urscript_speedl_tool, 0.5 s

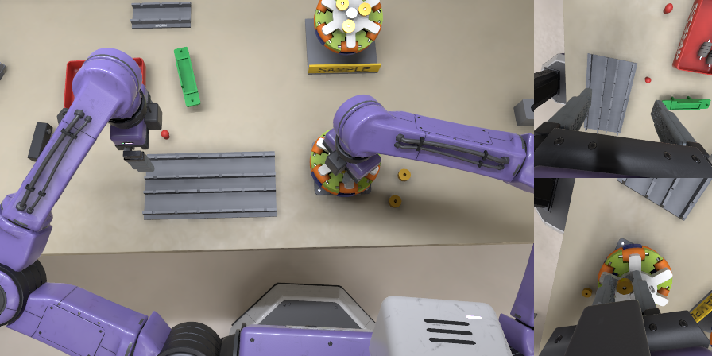R 147 867 278, 0 100 0, -61 0 79, 32. L -216 786 306, 0 100 0, -3 0 100, 94. Base. Camera 963, 0 96 29, 100 0 0

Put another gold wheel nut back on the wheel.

speedl(in_tool([-0.002, -0.011, 0.000, 0.00, 0.00, -1.24]), a=5) # right
rq_move(169) # right
speedl(in_tool([0.000, 0.000, 0.000, 0.00, 0.00, 0.00]), a=5) # left
rq_move(0) # left
set_base([0.000, 0.000, 0.000])
